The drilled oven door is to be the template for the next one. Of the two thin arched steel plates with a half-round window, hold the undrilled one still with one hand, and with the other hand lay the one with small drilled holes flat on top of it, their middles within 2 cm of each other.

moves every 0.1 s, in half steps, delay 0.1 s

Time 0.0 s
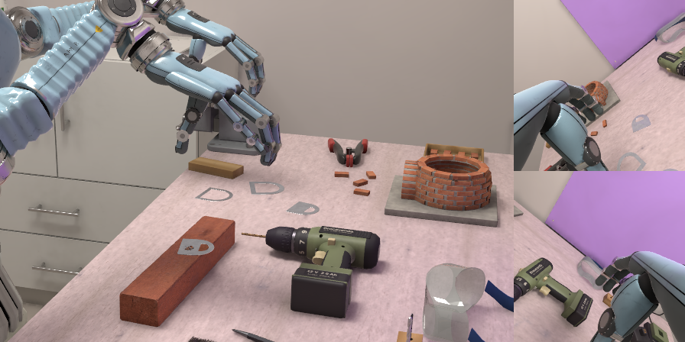C520 R490600545500600500597500475108t516523626i525655627m507655627r489656622l472656603e411589502 L485601646500600500403500525108t516477626i525345627m506345627r489344622l472344603e424581724

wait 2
Lr499512503l500503502
Lr499548501l502530515
Li501500500r500579478l507571508
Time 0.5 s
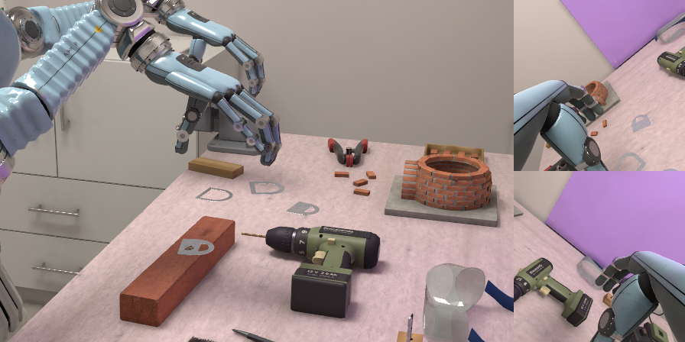C520 R490600545500600500597500475108t516523626i525655627m507655627r489656622l472656603e411589502 L485601646500600500403500525108t516477626i525345627m506345627r488347623l472345604e424581724

Lr502575450l509587473
Lr501543456l504562447
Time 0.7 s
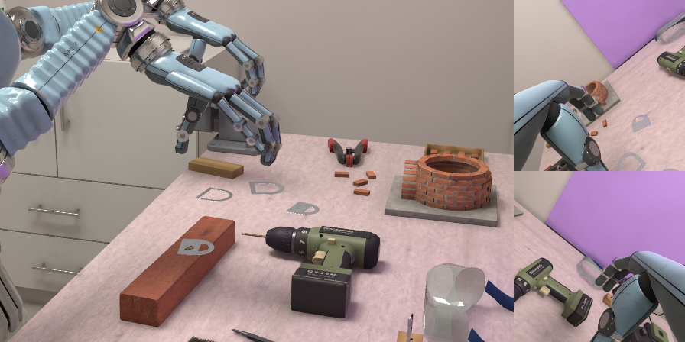C520 R490600545500600500597500475108t516523626i525655627m507655627r489656622l472656603e411589502 L485601646500600500403500525108t516477626i525345627m506345627r488393622l475378618e424581724

Lr501512474l501523456
Lr501503491l500501479
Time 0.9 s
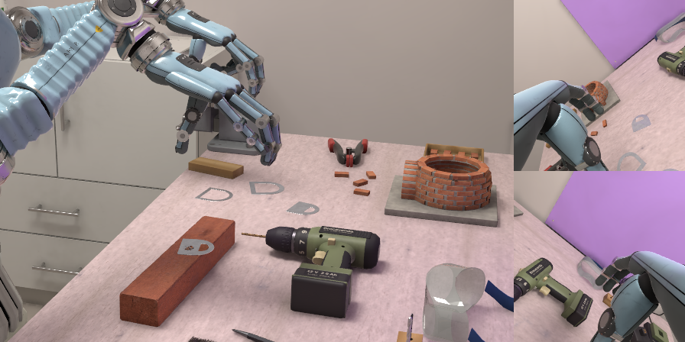C520 R490600545500600500597500475108t516523626i525655627m507655627r489656622l472656603e411589502 L485601646500600500403500525108t516478627i526345627m506345627r489434582l479437586e424581724

Lr501501494l501499494
Lr501501497
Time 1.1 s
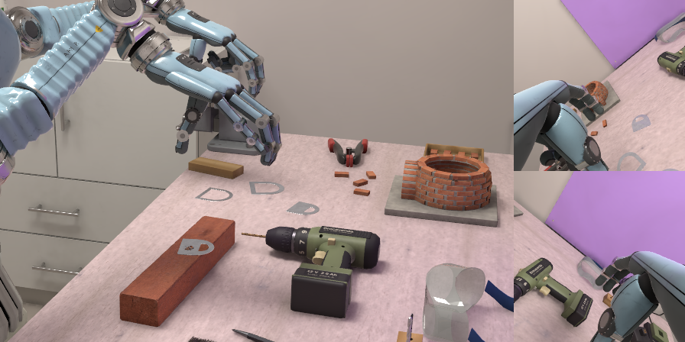C520 R490600545500600500597500475108t516523626i525655627m507655627r489656622l472656603e411589502 L485601646500600500403500525108t516477627i526345627m506345627r490436576l478439567e424581724

Rt504502501i500502499 Lr500500498l501500498
Rt529520502i501515493m500510499r500503499 Ll501501498
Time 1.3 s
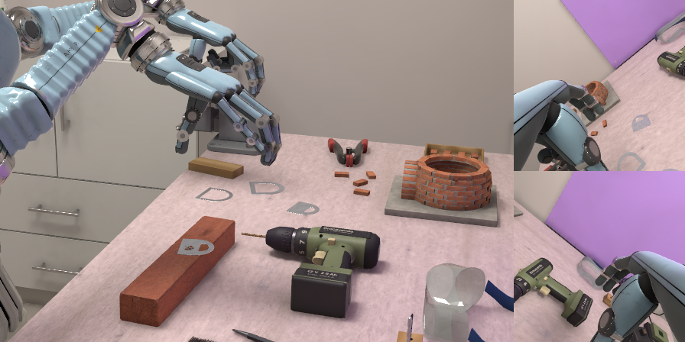C520 R490600545500600500597500475108t516523626i525655627m507655627r489656622l472656603e411589502 L485601646500600500403500525108t516477626i526345627m506345627r490437573l479439564e424581724

Rt556552488i502532481m499532492r498512496l497504497 Lr500500499
Rt558579462i503540469m499549479r496533485l492510489
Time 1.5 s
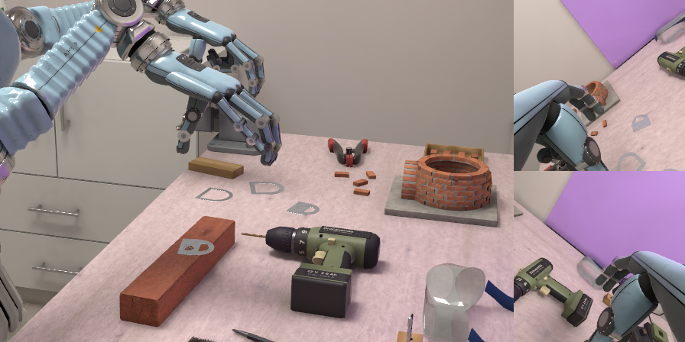C520 R490600545500600500597500475108t524527628i525659626m507657627r489656622l472656603e411589502 L485601646500600500403500525108t516477626i526345627m506345627r490437572l479439563e424581724

Rt524590440i503532468m498546472r493540476l487516480 Ll501500500
Rt488570446m499529474r494531476l487517477
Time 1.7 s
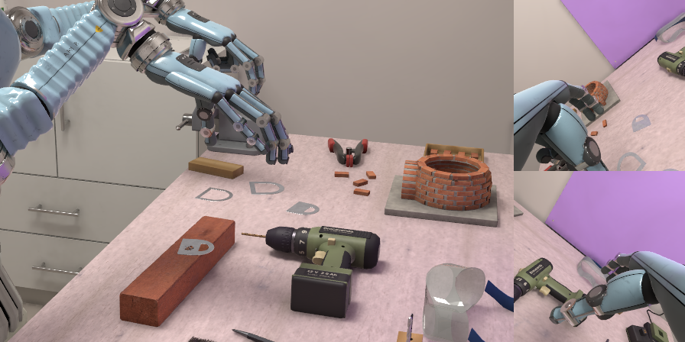C520 R490600545500600500597500475101t572569616i527686609m506687620r487671618l469659601e411589502 L485601646500600500403500525108t516477626i526345627m506345627r491437572l479440563e424581724

Rt477538469i501507489m499513484r496515484l490512482
Rt487512491i501501498m500502497r498507490l496503495
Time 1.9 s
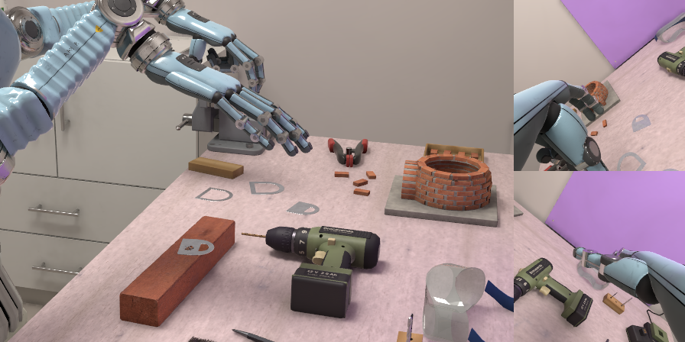C520 R490600545500600500597500475066t578624573i529702591m505713600r482698600l461669588e411589502 L485601646500600500403500525108t516477626i526345627m506345627r491437572l479439563e424581724

Rt495500504i501494510m500474526r500496505l498500499
Rt492494513i502483523m500410544r503443538l502480521
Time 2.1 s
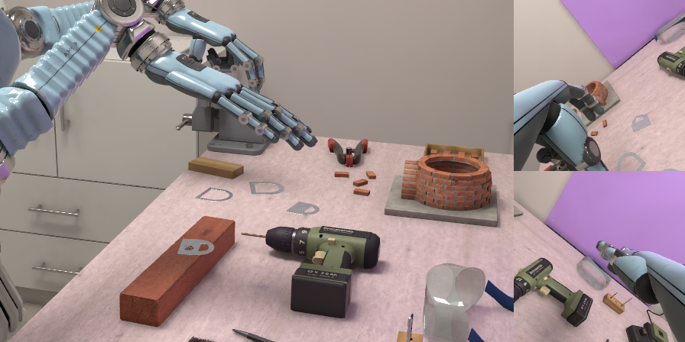C520 R490600545500600500597500475056t563637563i529704588m505716594r481703593l456674580e411589502 L485601646500600500403500525108t516477626i526345627m506345627r491437572l479439563e424581724

Rt483488518i502469534m501361504r508377524l513424532
Rt475486517i502474525m501379452r509369469l521390496
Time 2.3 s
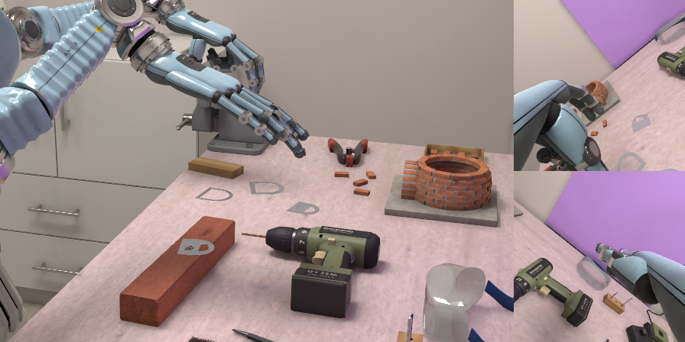C520 R490600545500600500597500475038t561635569i530697598m505683625r481690608l456670586e411589502 L485601646500600500403500525108t516477626i526345627m506345627r491437572l479439563e424581724

Rt480488510i501484514m501437438r507416432l518410454
Rt489494504i500491507m500485465l511459449
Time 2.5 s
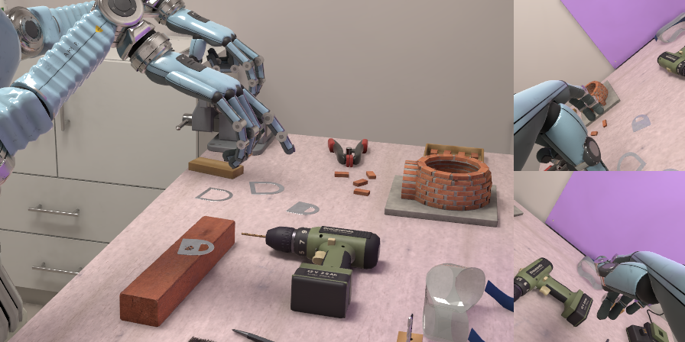C520 R490600545500600500597500475000t547627581i532676620m506577610r488584617l467598612e411589502 L485601646500600500403500525108t516477626i526345627m506345627r491437572l479439563e424581724

Rt497496501l504494475
Rt498498500m500500492r500499496
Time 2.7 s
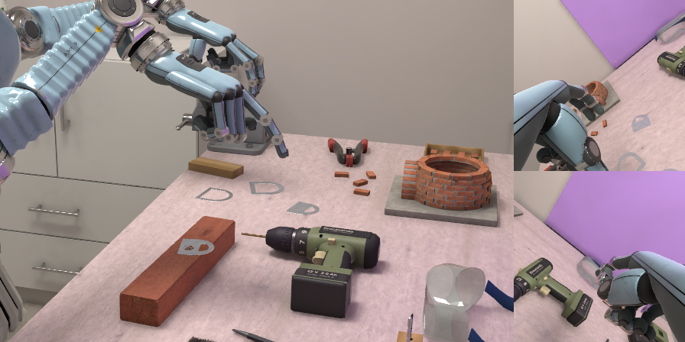C520 R490600545500600500597500475000t536621585i532671624m506563577r490559567l478558565e411589502 L485601646500600500403500525108t516477626i526345627m506345627r491437572l479439563e424581724

R498500496500498500500r500500499l501500497 L500500493t500493501i500511500m500511500
R497500490500496500500 L500502480500498503500t500491502i500512500m500512500
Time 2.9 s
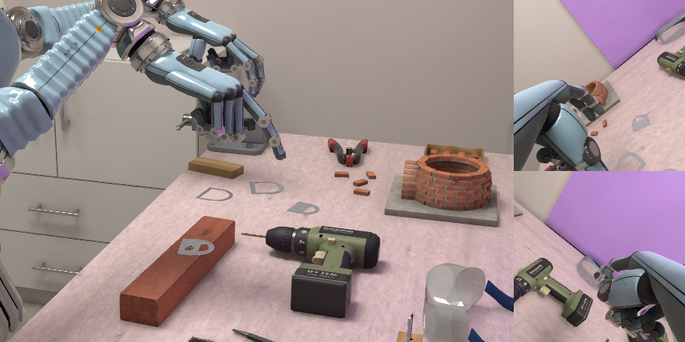C520 R490600545500600500597500475000t536619585i532667627m506562574r490558563l478557561e411589502 L485601646500600500403500525108t516477626i526345627m506345627r491437572l479439563e424581724

R495500479500494500500l501500497 L501508461501496508500t500489500i500512500m500512500
R492500470500492500500l501500497 L502510442500496510500t500490500i500512500m500512500
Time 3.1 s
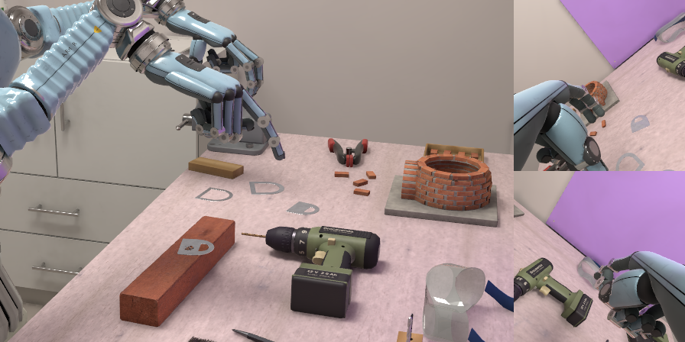C520 R490600545500600500597500476000t534619585i532667627m506563569r490558563l479557560e410589501 L485601644499600500403499524102t516472627i526354628m506354627r491437572l479439563e426580722

R490500463500490500500 L502512428500498510500t500488500i500512500m500512500
R488498459500488500500 L501516417503498510500t500492500i500512500m500512500
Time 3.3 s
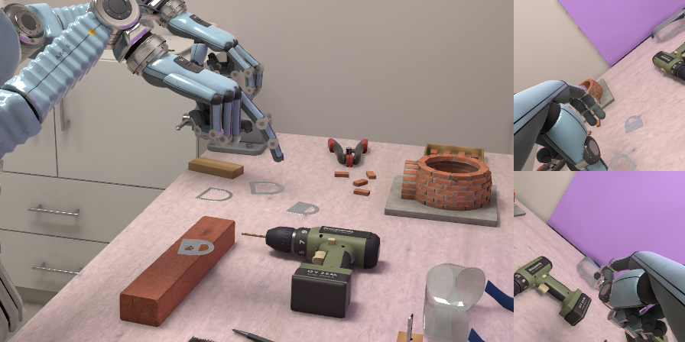C520 R489600541500600500598500479000t534619585i532667627m506563569r490558563l479557558e407589499 L485602638495600500403495523089t516465627i526360627m506360627r491437572l479439563e434581717

R488498455500488500500 L501518410503496510500i500512500m500512500e586512404
R488500455500490500500 L502518408502496511500t500495498i500512500m500512500e571494408
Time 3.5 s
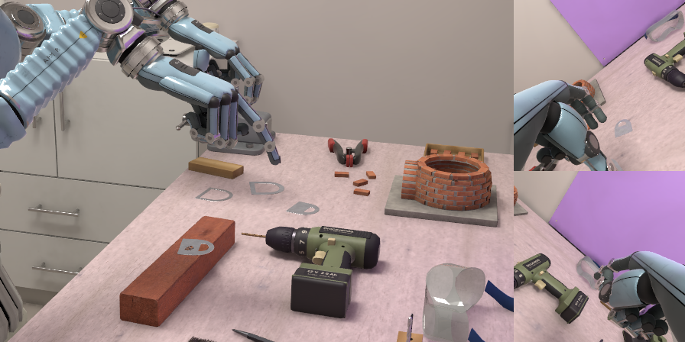C520 R488600537500600500599500484000t534619585i532667627m506563569r490558562l479557557e402589496 L485604630491600501403491522076t516461629i526368627m506368627r491437572l479439563e444583708

R488500455501490498500 L501518410502496511500t500492500i500512500m500512500e557476413
R487498456501490498500 L501520412500496510500t500488500i500505500m500505500e545466419
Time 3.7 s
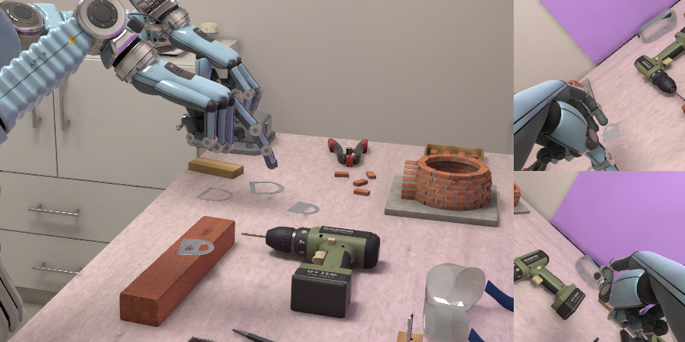C520 R487600532500600500599500488000t534619585i532667627m506563569r490558562l479557557e397589494 L485606619486599502403486520064t516457628i526376627m506376627r491437572l479439563e453583697

R487500456500490500500 L502522411500498510500t500488500i500505500m500505500e539476415
R488500459500490500500 L501522412500496510500t500488499e533480416
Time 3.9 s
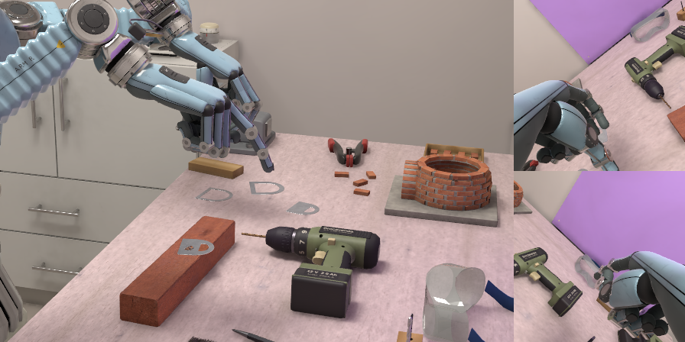C520 R485600527500600500600500492000t534619585i532667627m506563569r490558562l479557557e392589491 L485609609482598503403482518053t516451628i526382627m506382627r491437572l479439563e458579688

R491500464500490500500 L501524412500496510500t500499500i500502500m500502500e527488414
R492498470500490500500 L501526412500496510500t500495500i499505499m500505499r500500497l501500498e521502412
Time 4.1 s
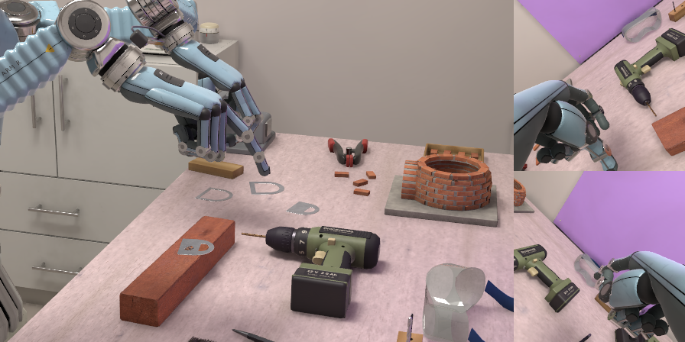C520 R484600522500600500600500496000t534619585i532667627m506563569r490558562l479557557e388589490 L485611600478598503404478517043t516443628i526384627m506383627r491437572l479439563e462577678

R495498477500490500500 L503528414500496510500t500499500i500501500m500501500r500500499l501500500e516510413
R496500482500492500500 L503530414500496510500t500492500i500503500m500503500r500500498l501500498
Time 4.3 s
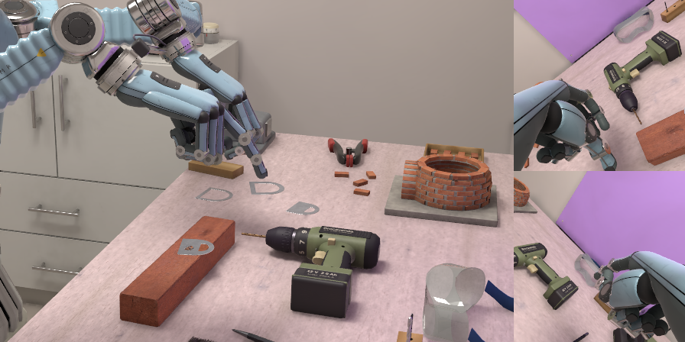C520 R483600518500600500600500501000t534619585i532667627m506563569r490558562l479557557e384589489 L485615587473596504405473514039t516441628i525387627m506386627r491437571l480439562e465577663

R495500489500494500500 L502534415500496510500t500498500i500498501m500498501r500500501l500500501
L502536415500496510500t500498500i500501500m500501500
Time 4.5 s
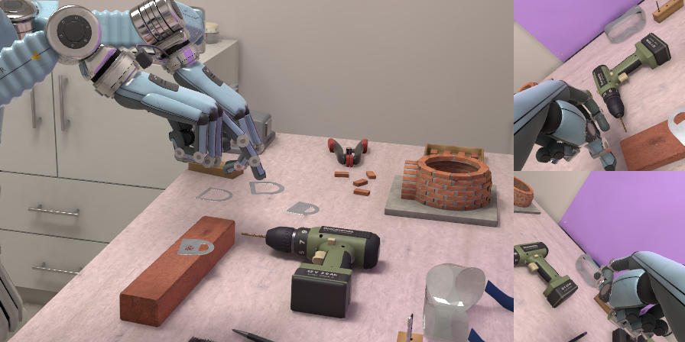C520 R483600517500600500600500503000t534619585i532667627m506563569r490558562l479557557e383589488 L485617580470595504406470513036t516439628i525387627m506386627r491437571l480439562e465578658

L502540422499498509500t500500499i500498500m500498500
L501542430499498509500
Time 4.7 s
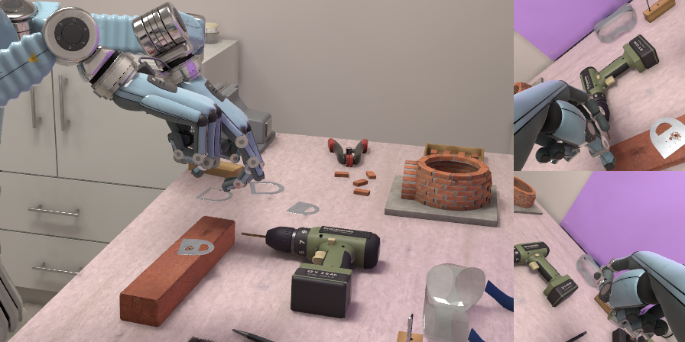C520 R483600516500600500600500505000t534619585i532667627m506563569r490558562l479557557e383589488 L485621571466594504407466511035t516437628i525386628m506386627r491437571l479439562e465579648

L502544442500496510500
L501544457500496510500
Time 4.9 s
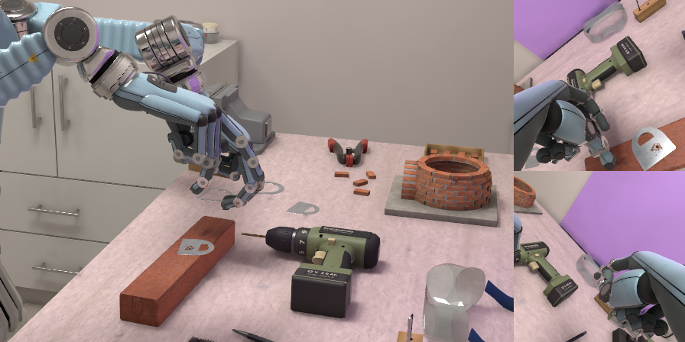C520 R483600516500600500600500504000t534619585i532667627m506563569r490558562l479557557e383589488 L485625563463593505408462510035t516437627i525386627m506385627r491437571l479439562e464581640

L503540472499496509500
L501534488499496509500
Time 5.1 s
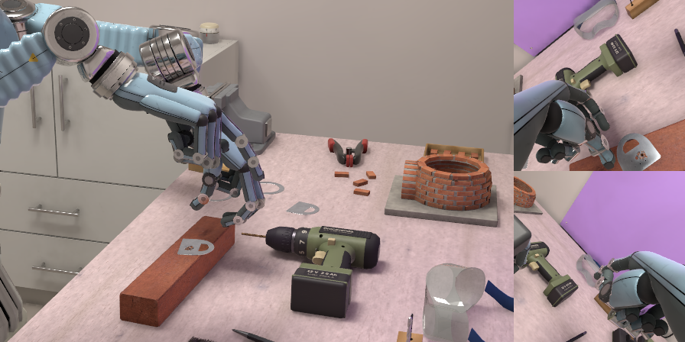C520 R483600516500600500600500504000t534619585i532667627m506563569r490558562l479557557e383589488 L485630558459591505409459508035t517436627i525385627m506385627r491437571l479439563e463583634

L501522496498498506500
hold
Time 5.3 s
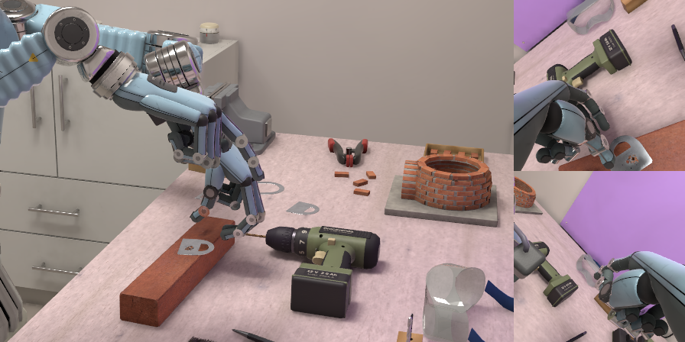C520 R483600516500600500600500504000t534619585i532667627m506563569r490558562l479557557e383589488 L486634556456590504411455507035t517436627i525385627m506385627r491437571l479439563e462585632

L502502501
L500500503
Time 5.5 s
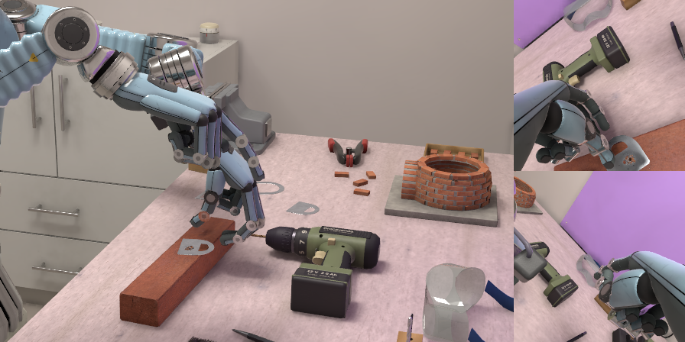C520 R483600516500600500600500504000t534619585i532667627m506563569r490558562l479557557e383589488 L485635555455589504411455507035t517436627i525385627m506385627r491437571l479439563e462586632

hold
L497506498500500503500
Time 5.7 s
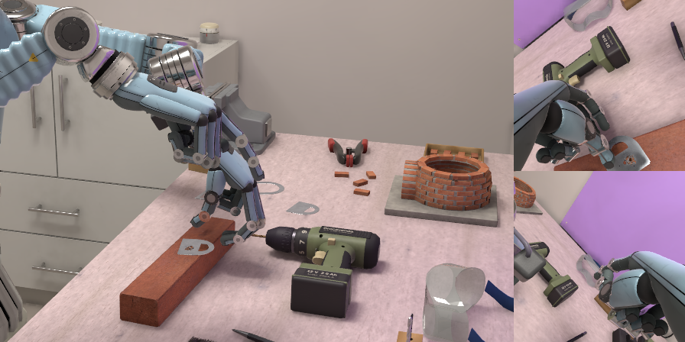C520 R483600516500600500600500504000t534619585i532667627m506563569r490558562l479557557e383589488 L486635556455589504411455507035t517436627i525385627m506385627r491437571l479439563e462586632

L492522494500498507500
L490534493500498510500
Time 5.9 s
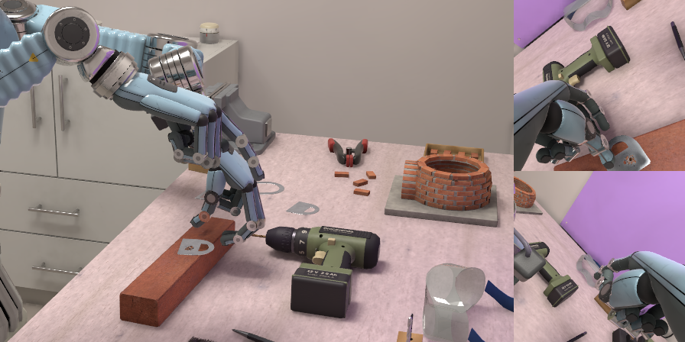C520 R483600516500600500600500504000t534619585i532667627m506563569r490558562l479557557e383589488 L485636556454589504411454507035t517436627i525385627m506385627r491437571l479439563e462586632

L495536497502500511500
L500530497501500508500
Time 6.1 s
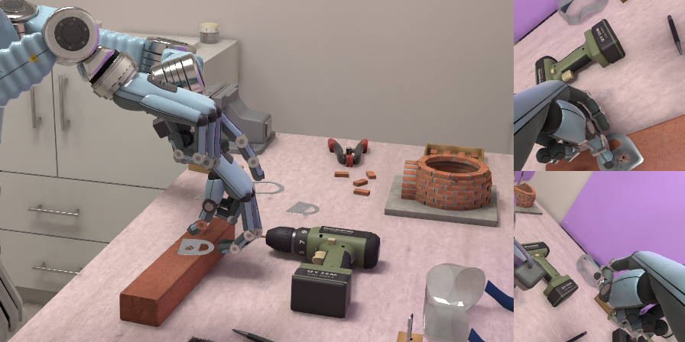C520 R483600516500600500600500504000t534619585i532667627m506563569r490558562l479557557e383589488 L484639555451587503413450506035t517436627i525385627m506385627r491437571l479439563e461589631

L500520500499500504500
L499510502
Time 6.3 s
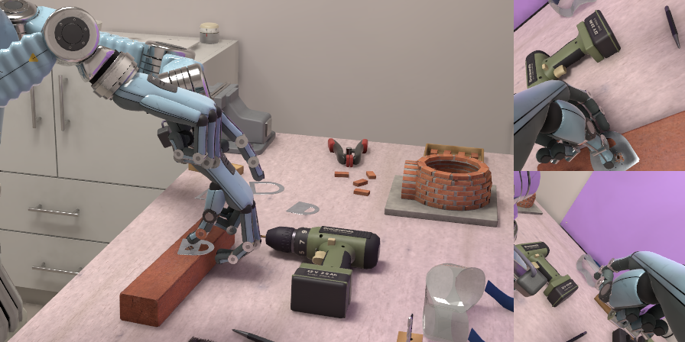C520 R483600516500600500600500504000t534619585i532667627m506563569r490558562l479557557e383589488 L484643554447585504415447506035t517436627i525385627m506385627r491437571l479439563e461590630

hold
hold
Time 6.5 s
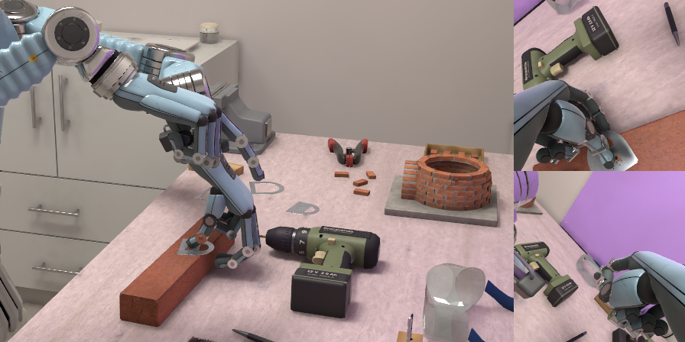C520 R483600516500600500600500504000t534619585i532667627m506563569r490558562l479557557e383589488 L484644554447585504416447506035t517436627i525385627m506385627r491437571l479439563e460591630

R500500500 L502502501t499501500
L506502499
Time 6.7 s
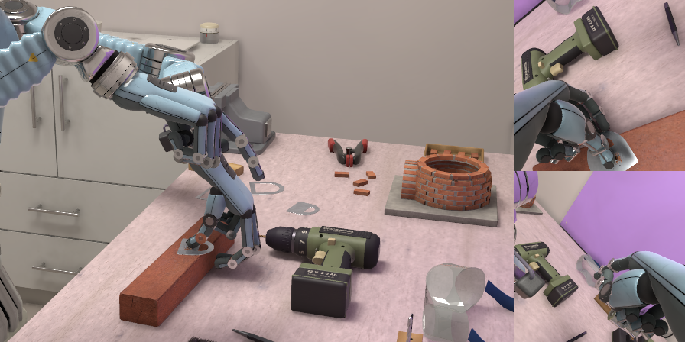C520 R483600516500600500600500504000t534619585i532667627m506563569r490558562l479557557e383589488 L484644554447585504416447506035t517436627i525385627m506385627r491437571l479439563e460591630

L508502499t499501500
L510500497
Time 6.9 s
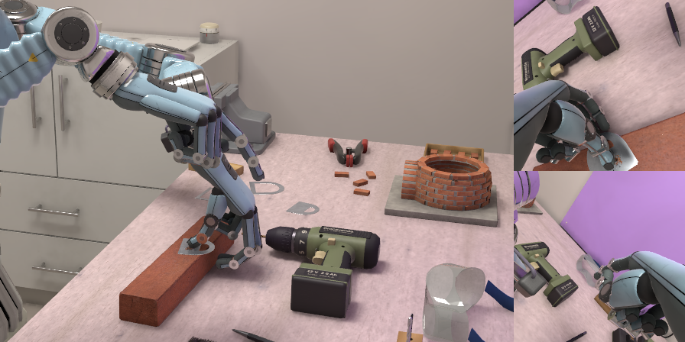C520 R483600516500600500600500504000t534619585i532667627m506563569r490558562l479557557e383589488 L485644554447585504416447506036t516438627i525385627m506385627r491437571l479439563e460591630

L511500495
L511502495
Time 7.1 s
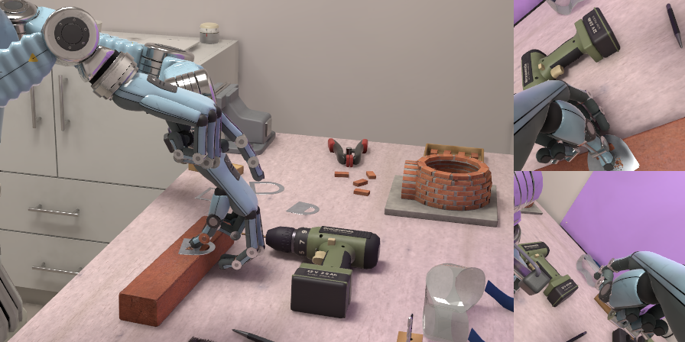C520 R483600516500600500600500504000t534619585i532667627m506563569r490558562l479557557e383589488 L486644554447585504416447506037t515438627i525385627m506385627r491437571l479439563e460591629

L510502497t501500500
L507502500t501499500
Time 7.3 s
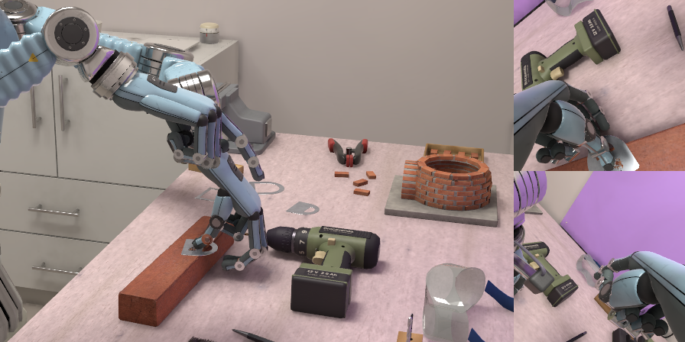C520 R483600516500600500600500504000t534619585i532667627m506563569r490558562l479557557e383589488 L487644553447584504416446506037t515438627i525385627m506385627r491437571l479439563e460590628

hold
hold
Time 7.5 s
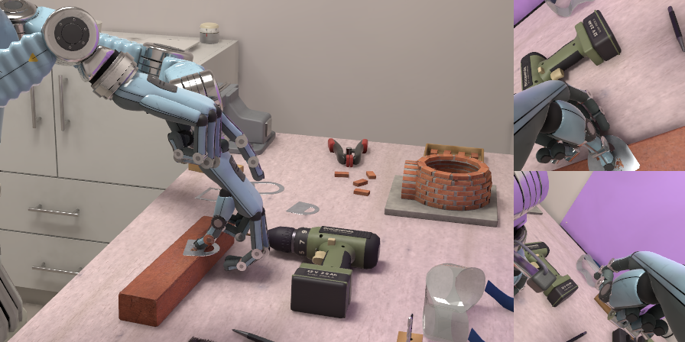C520 R483600516500600500600500504000t534619585i532667627m506563569r490558562l479557557e383589488 L488644553447584504416447506037t516438627i525385627m506385627r491437571l479439563e460590628

L500502500
Lt500498500
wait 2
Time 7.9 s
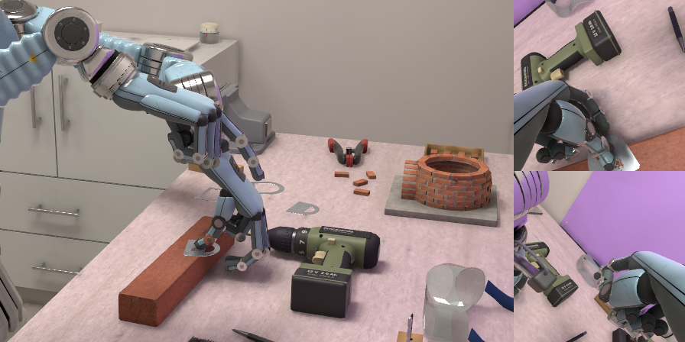C520 R483600516500600500600500504000t534619585i532667627m506563569r490558562l479557557e383589488 L488644553447585504416447506037t516438627i525385627m506385627r491437571l479439563e460590628

hold
L502498501501500508500t500499500i500503500m500503500
L503496502503500517500i500505500m500505500
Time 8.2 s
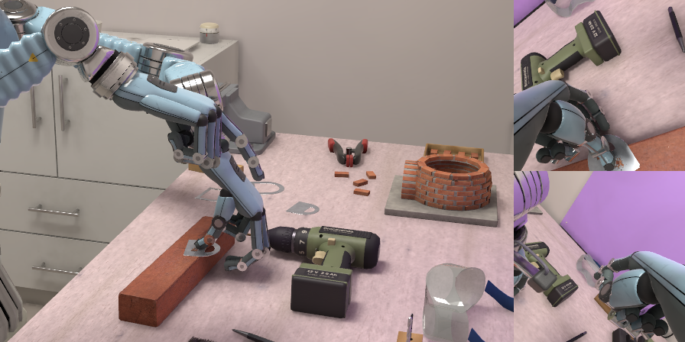C520 R483600516500600500600500504000t534619585i532667627m506563569r490558562l479557557e383589488 L488644553446584504416446506037t516438627i525385627m506385627r491437571l479439563e460590628

L504496501503500524500t500501500
L503494500502500528500t500501500i500505500m500505500
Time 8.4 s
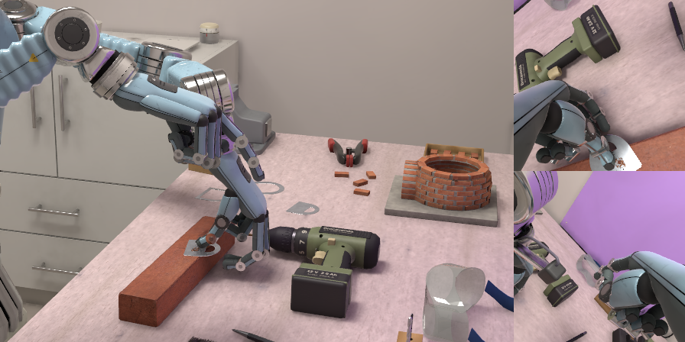C520 R483600516500600500600500504000t534619585i532667627m506563569r490558562l479557557e383589488 L488644553439579505421439506033t516438627i525389627m506388627r491437571l479439563e459590626

L502496501501500530500i500505500m500505500
L502498501501498530500i500505500m500505500
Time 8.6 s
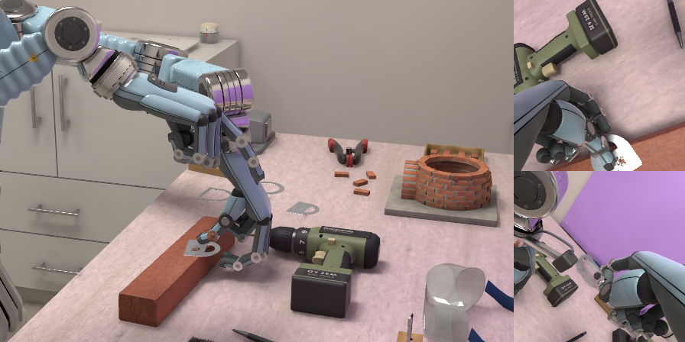C520 R483600516500600500600500504000t534619585i532667627m506563569r490558562l479557557e383589488 L488643553431572505428430505031t516438627i525391627m506391627r491437571l479439563e458588622

L500502503501500526500i500505500m501505500
L497504500502500518500i500505500m501505500
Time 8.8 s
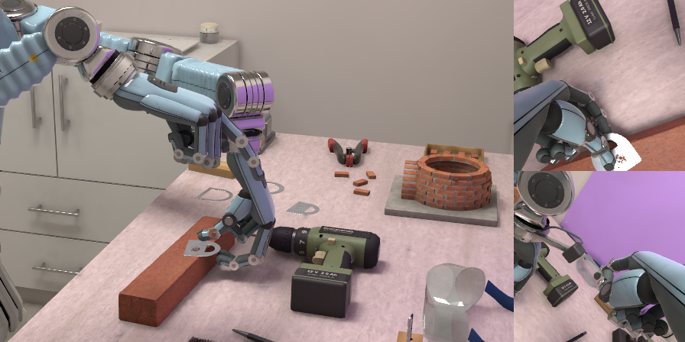C520 R483600516500600500600500504000t534619585i532667627m506563569r490558562l479557557e383589488 L488643553423563505437422505028t516438627i525394627m506394627r491437571l479439563e455586616

L499502502502500511500i500505500m500505500
L499500502i500505500m500505500
